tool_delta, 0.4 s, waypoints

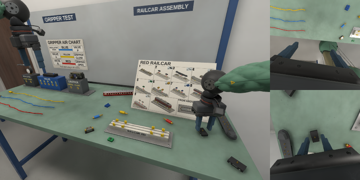R 286 373 432, 0 100 0, -100 0 -2, 40. L -459 107 564, 0 100 0, 89 0 -45, 110. Base. Camera 405, -1 40 92, 100 3 0

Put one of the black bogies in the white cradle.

R500500516501500501500 L500500501 B500500500
